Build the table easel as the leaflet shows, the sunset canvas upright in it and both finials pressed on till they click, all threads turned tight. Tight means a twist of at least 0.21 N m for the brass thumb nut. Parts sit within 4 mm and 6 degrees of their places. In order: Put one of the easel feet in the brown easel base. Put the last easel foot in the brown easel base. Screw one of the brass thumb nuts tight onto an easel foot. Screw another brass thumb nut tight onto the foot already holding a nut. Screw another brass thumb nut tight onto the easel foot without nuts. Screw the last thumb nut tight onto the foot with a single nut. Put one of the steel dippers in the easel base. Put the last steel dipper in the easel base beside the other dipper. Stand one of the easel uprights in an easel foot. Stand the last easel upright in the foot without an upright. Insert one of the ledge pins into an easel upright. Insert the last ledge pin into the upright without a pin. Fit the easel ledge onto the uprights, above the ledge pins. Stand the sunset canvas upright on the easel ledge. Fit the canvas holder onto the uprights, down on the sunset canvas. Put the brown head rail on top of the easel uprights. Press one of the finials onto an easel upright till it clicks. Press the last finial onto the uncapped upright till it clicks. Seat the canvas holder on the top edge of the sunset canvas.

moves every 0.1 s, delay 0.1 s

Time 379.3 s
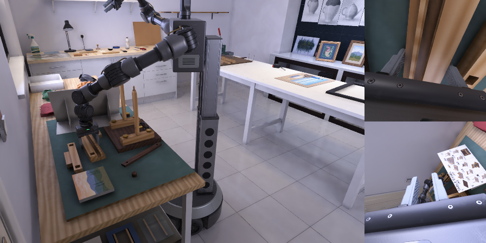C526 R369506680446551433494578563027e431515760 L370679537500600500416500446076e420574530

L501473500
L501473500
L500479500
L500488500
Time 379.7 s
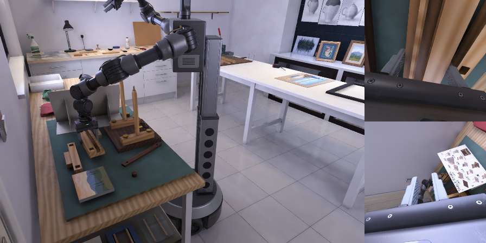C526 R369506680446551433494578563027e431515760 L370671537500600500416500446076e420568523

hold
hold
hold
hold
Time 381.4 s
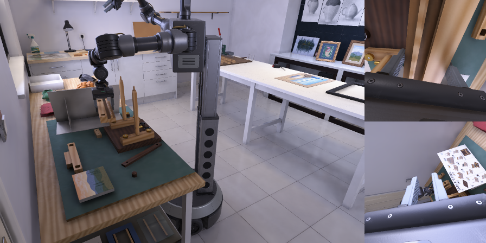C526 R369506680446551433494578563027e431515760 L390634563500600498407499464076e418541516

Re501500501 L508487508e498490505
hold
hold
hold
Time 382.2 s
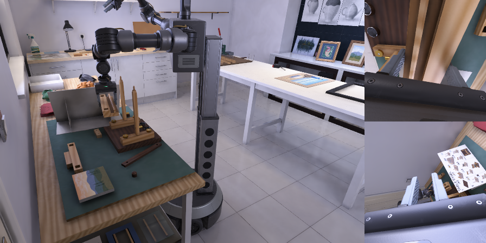C526 R369506681446551433494578563027e431515760 L393629566501600499407500464076e417535518

hold
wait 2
B500500501
B500500511
B500500529
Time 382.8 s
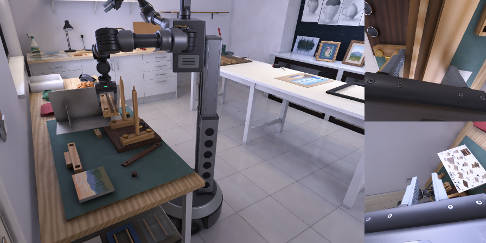C526 R369506680446551433494578563027e430515759 L393629566500600499407500464076e418535517

R500500497 L501499498 B500500546
B500500553
B500500549
R501499498 B500500534
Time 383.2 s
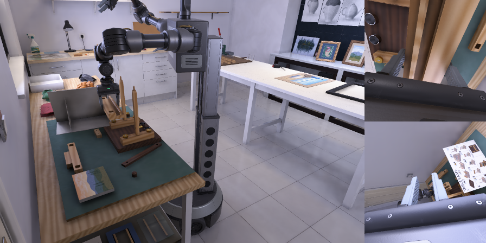C526 R363506661456551426486578562027e413515746 L402629551501600499412500452076e434535505

L501498503499500500500
R501499509 L500497506
R501500509
hold
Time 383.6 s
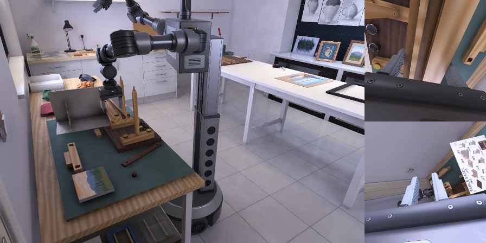C526 R362506654459551425484577561027e409515744 L405629546501600499414500449076e437535503

hold
hold
hold
hold
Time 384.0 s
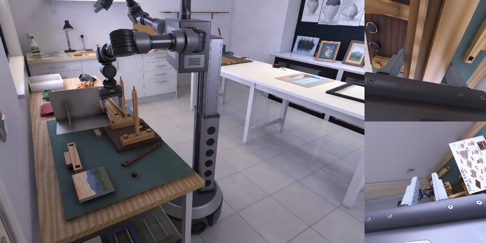C526 R362506655458551425484577561027e410515744 L405629546501600498414500449076e437535503

hold
hold
hold
L501490500e500488500
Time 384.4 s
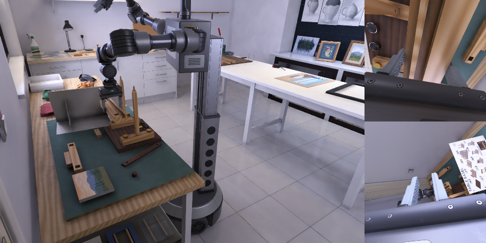C526 R362506655458551424484578561027e410515744 L405629547501600498414500449076e437535503

L502480502e500476502
L504462506e502464502
L506449509e504451506
L506438511e508445505
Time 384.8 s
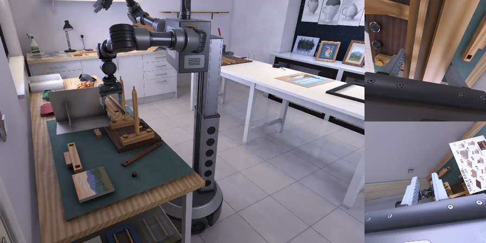C526 R362506654458551425484577561027e410515744 L405623547500600498414500449076e437528504

L507435510e511441508
L507434510e514442510
L507435510e516446510
L510441516e515454512
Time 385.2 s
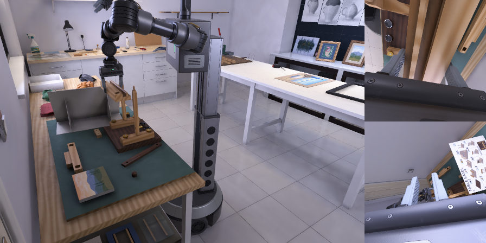C526 R362506655458551424484578561027e410515744 L408597552500600498414499449076e442502507

L515451524e514456517
L521468535e507465523
L525485543e497479526
L527505547e486496527
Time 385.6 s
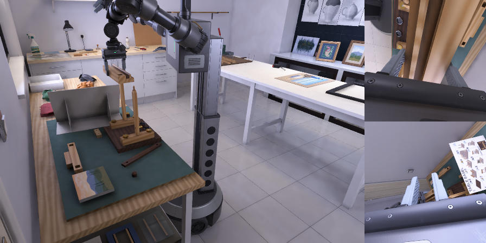C526 R362506655458551425484577561027e410515744 L414581561500600498414499448076e445490515

L524517543e481505525
L519523532e481511522
L512519520501500499500e486510515
L506511509
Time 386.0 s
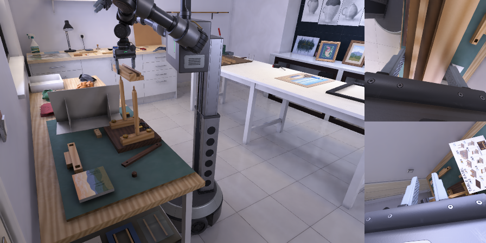C526 R362506655458551425484578561027e410515744 L422587576500600498414499449076e438493524

L503503503
hold
hold
hold
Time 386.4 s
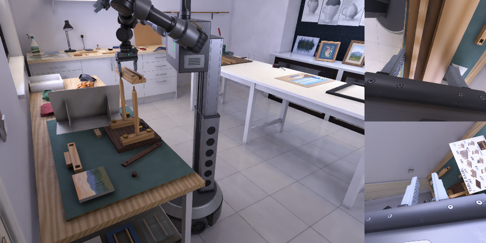C526 R362506655458551425484578561027e410515744 L423589578501600499414500448076e437493524

L500499500
L500501500
L500502500
L501504500499501500500
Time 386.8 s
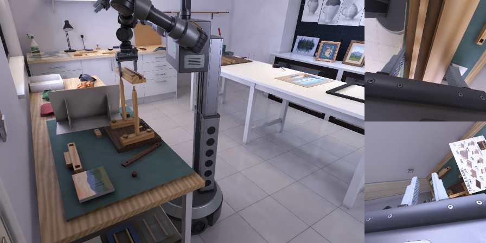C526 R362506655458551425484578561027e410515744 L423589578501600499414500448076e437494524

L501504500
L500505501
L500505501
L500505500
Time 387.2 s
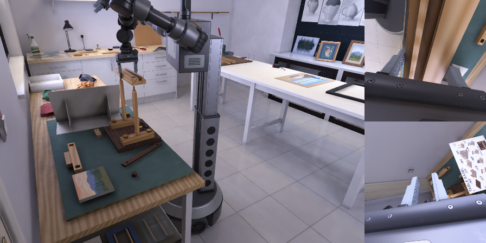C526 R362506655458551425484578561027e410515744 L423591578501600498414500449076e436496525

L500505500
L500505500
L501505500
L501505500
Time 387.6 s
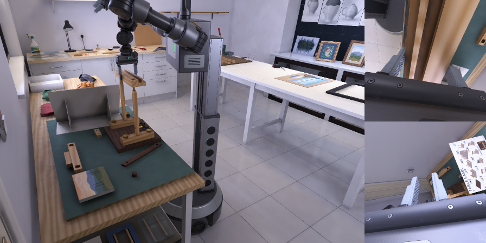C526 R362506655458551425484578561027e410515744 L422594578501600498414500449076e435497525

L501505500
L500505500
L500505500
L500505500
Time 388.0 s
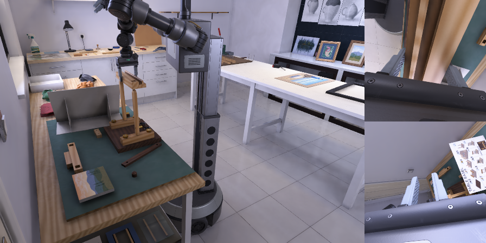C526 R362506655458551425484578561027e410515744 L423596578501600498414500449076e434499525

L501505500
L501505500
L501505500
L501505500
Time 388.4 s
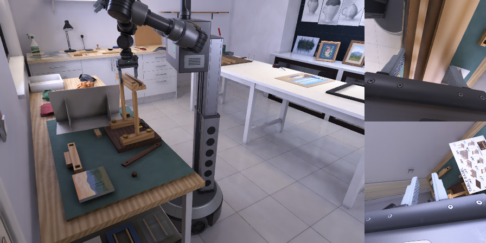C526 R362506655458551425484578561027e410515744 L423599578501600498414500449076e433501526

L500504500
L500503500
L500502500
hold
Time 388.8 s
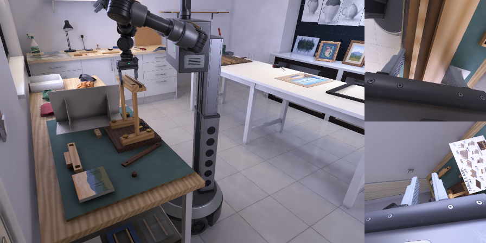C526 R362506655458551425484578561027e410515744 L422601578501600498414500449076e432503526

hold
hold
L501505500
L501513500
L501524500
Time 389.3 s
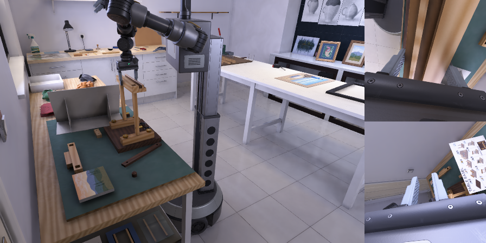C526 R362506655458551425484578561027e410515744 L422601578501600498414500449076e432503526

L500530499e491522504
L500535499e490526505
L500535499e490528505
L501535500e491528505
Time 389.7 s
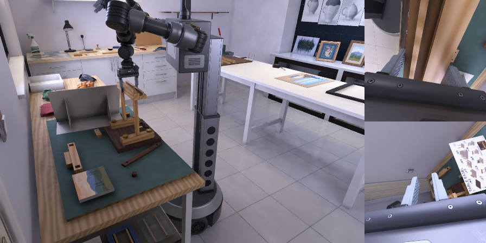C526 R362506655458551425484578561027e410515744 L422613578501600498414500449076e429512527

L501535500e492529504
L501535500e493530504
L500535500e494531503
L501536500e495531503
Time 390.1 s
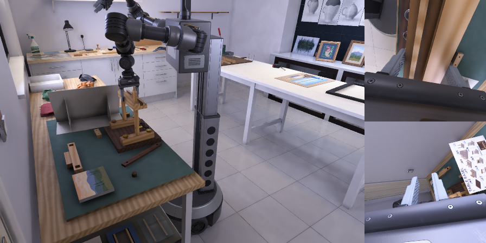C526 R362506655458551425484578561027e410515744 L423627578501600498414500449076e425523528

L501536500e496530504
L500534500e496529505
L500533500e497526505
Re500500501 L501530500e499524504
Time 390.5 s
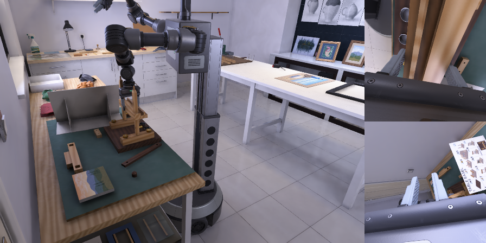C526 R362506655458551425484578561027e410515744 L422642578501600498414500450076e423538530

L501525500e500522502
L500515500e500513502
L500509500e500508501
Le499500503
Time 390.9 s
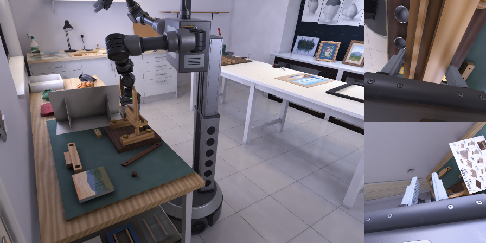C526 R362506655458551425484578561027e410515744 L423651578501600498414500449076e423544530

L500500500
hold
hold
L500499500
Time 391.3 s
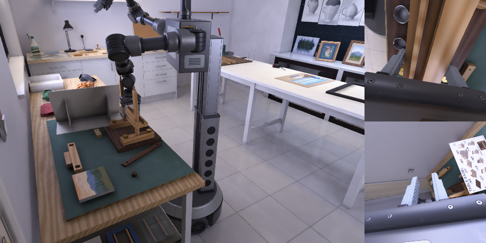C526 R362506655458551425484578561027e410515744 L423651578501600498414500449076e423544531

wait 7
L500499500500500500514
L500500500
hold
hold
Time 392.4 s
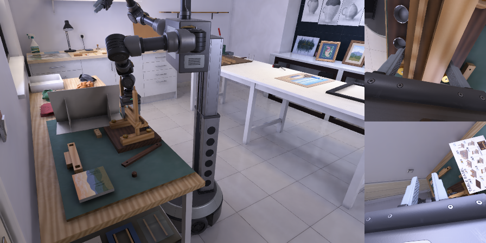C526 R362506655458551425484578561027e410515744 L423651578501600499414500449089e423544531

hold
L501495500
L501487500
L500472500
L500457500
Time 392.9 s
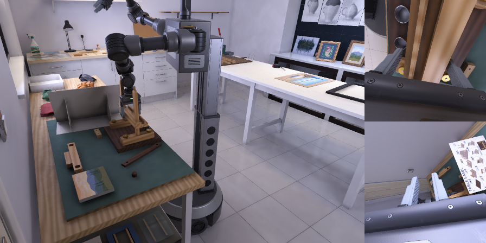C526 R362506655458551425484578561027e410515744 L423650578501600498414500449090e423542531

L500445500e503453496
L501438500e506446497
L501436500
L501435500
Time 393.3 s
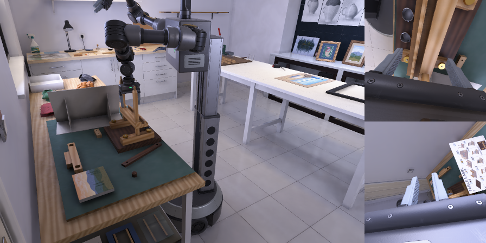C526 R362506655458551424484578561027e410515744 L423628578500600499414499449090e425521528

L500435500
L500434499e521445494
L501436500
L501439500
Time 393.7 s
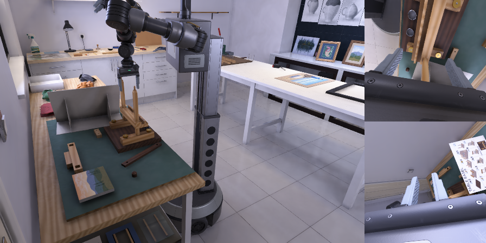C526 R362506655458551424484578561027e410515744 L423606578500600499414500449090e430507526

L501449500
L500463500
L500479500
L499491500
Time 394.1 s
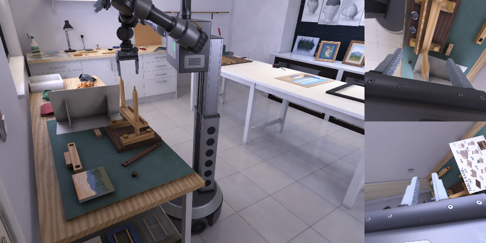C526 R362506655458551424484578561027e410515744 L423586578500600499414500449090e438492524

hold
hold
hold
hold
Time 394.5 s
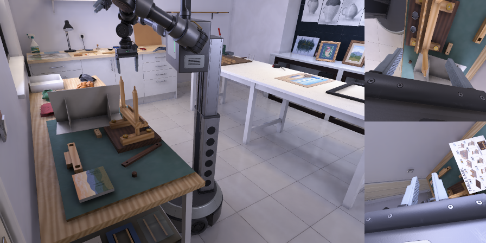C526 R362506655458551425484578561027e410515744 L423584578501600499414500449090e439491524

hold
L500500499
hold
hold
hold
